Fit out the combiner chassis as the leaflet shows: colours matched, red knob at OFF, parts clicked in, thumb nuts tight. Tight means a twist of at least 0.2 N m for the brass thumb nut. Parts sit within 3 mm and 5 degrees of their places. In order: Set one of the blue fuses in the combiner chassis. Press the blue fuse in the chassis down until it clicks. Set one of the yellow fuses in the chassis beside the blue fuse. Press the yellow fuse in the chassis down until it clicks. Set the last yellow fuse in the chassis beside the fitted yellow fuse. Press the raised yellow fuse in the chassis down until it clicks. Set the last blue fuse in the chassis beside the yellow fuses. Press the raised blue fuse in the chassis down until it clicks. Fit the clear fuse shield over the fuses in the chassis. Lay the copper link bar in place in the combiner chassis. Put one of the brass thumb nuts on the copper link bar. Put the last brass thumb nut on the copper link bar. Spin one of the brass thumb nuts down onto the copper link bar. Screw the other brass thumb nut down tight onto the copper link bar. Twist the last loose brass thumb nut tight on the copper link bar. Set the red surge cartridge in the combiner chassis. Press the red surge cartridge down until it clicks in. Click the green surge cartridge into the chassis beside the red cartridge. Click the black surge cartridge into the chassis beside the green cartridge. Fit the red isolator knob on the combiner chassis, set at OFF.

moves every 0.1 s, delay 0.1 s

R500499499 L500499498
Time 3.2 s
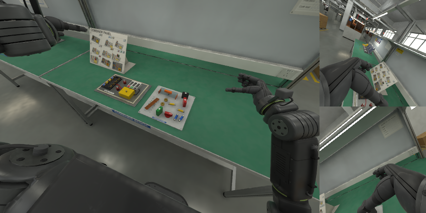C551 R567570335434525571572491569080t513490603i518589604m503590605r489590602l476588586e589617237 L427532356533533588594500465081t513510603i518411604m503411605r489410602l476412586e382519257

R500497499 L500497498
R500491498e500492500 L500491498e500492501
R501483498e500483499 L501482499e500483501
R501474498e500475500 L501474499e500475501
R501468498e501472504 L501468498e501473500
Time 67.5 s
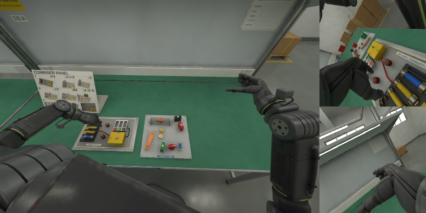C551 R567570335435526571572491569080t513490603i518589604m503590605r489590602l476588586e589617237 L401656340498597523402494518036t513494605i513427606m505463562r492467555l482467550e380582270

L564492486498519505500e500485520
L564493486498520503500
L562494485498521501500
L560496486499521499500
L558497486499521497500
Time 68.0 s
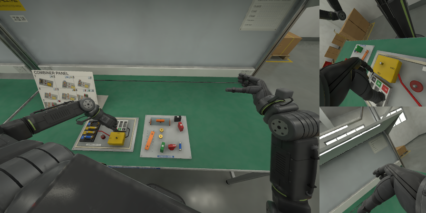C551 R567570335435526571572491569080t513490603i518589604m503590605r489590602l476588586e588617237 L431653333498598521414488549041t513498605i513425606m505463562r492467555l482467550e381578279

L556498487500521496500
L555498488501521495500e520531515
L554498488501520494500e520523520
L553499488501520494500e520515525
L553499488502520494500e522514525
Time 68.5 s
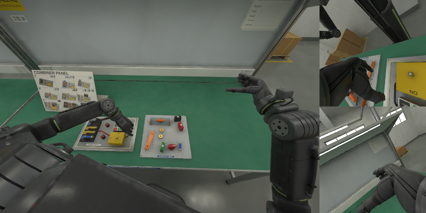C551 R567570335435526571572491569080t513490603i518589604m503590605r489590602l476588586e588617237 L456653328511597520432493573041t513498605i513425606m505463562r492467555l482467550e389589287

L552499488503520494500e524514525
L552499488503520493500e526512527
L552500488503519493500e528511528
L553500488503519493500e532511528
L553501488502519493500e535509529
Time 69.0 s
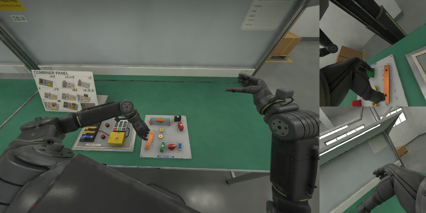C551 R567570335435526571572491569080t513490603i518589604m503590605r489590602l476588586e588617237 L479653323526595518457495590041t513498605i513425606m505463562r492467555l482467550e400594299

L553501488501519493500e538509528
L553502488500519493500e541507528
L554502488500518492500e544507527
L553503489499518492500e546506524
L553504489499517491500e548506521
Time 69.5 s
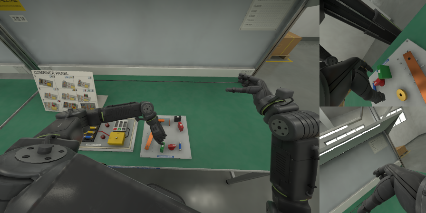C551 R567570335435526571572491569080t513490603i518589604m503590605r489590602l476588586e588617237 L501654319539591510481497598041t513498605i513425606m505463562r492467555l482467550e414597309

L552505489499517491500e550506517
L550505489499516490500e550504514
L543506490499514491500e545502511
L534509492499511493500e537503506
L521513495500506496500
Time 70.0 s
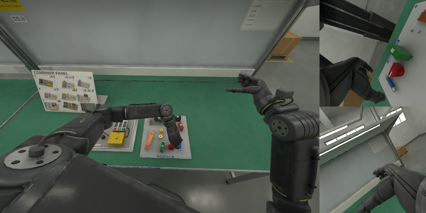C551 R567570335435526571572491569080t513490603i518589604m503590605r489590602l476588586e588617236 L524657314553585496507501600041t513498605i513425606m505463562r492467555l482467550e438599317

L510515497500503498500
L502512498
hold
hold
hold
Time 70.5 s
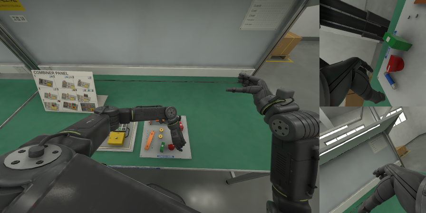C551 R567570335435526571572491569080t513490603i518589604m503590605r489590602l476588586e588617237 L527662313554584494510501599041t513498605i513425606m505463562r492467555l482467550e443601316

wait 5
L498510500501500499500
L498521501501499499500
L498528501
L498526500t500498500i500502500
L499518500t500496500i500504500
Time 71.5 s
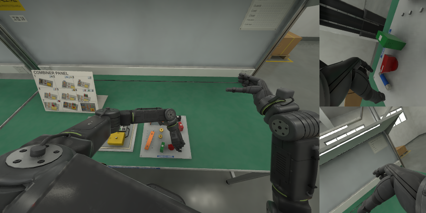C551 R567570335435526571572491569080t513490603i518589604m503590605r489590602l476588586e588617237 L527669314555584495509500600041t513497605i513425606m505463562r492467555l482467550e444604313

L499510499t500496500
Lt500496500i500504500
L499501499t500497500i500504500
Lt500497500i500504500
Lt500497500i500504500
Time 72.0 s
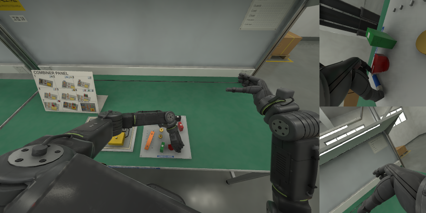C551 R567570335434526571572491569080t513490603i518589604m503590605r489590602l476588586e588617237 L527673314555584495509500600032t512492605i513431606m505463562r492467555l482467550e445605313

Lt500498500i500502500
Lt501494500i501507500m500500499r500499499l500500499
Lt501489499i501511499m500500497r500500497l500500498
Lt501488499i501511499
Lt501487499i501513498m500500497r500500498l501500498
L499498500m500500497r500500498l501499498
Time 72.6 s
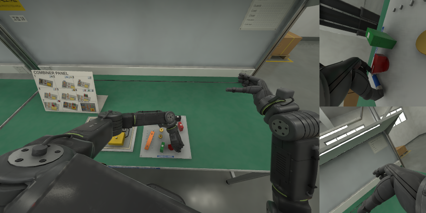C551 R567570335434526571572491569080t513490603i518589604m503590605r489590602l476588586e588617237 L527672314555584495509500600031t513491605i513432606m505463559r492467552l482467548e445605313

L499489499r500500498
L498478500m500500497r500500498l500500498
L493470501500497501500e485486510
L486468502499494503500m500500498r500500498l500500498
L475471504498489505500m500500498r500499498
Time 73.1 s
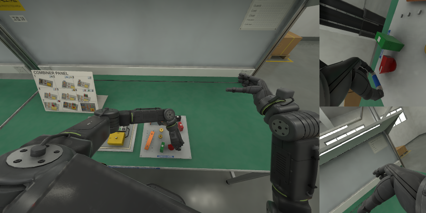C551 R567570335434525571572491569080t513490603i518589604m503590605r489590602l476588586e588617236 L525664315553584497506500600031t513491605i513433605m505463555r492467550l482466545e440601315

L467476507498486506500
L461479509498483507500
L459481509498482507500m500499499r500499499l500499499
L458482509498481506500
L459482509498481506500
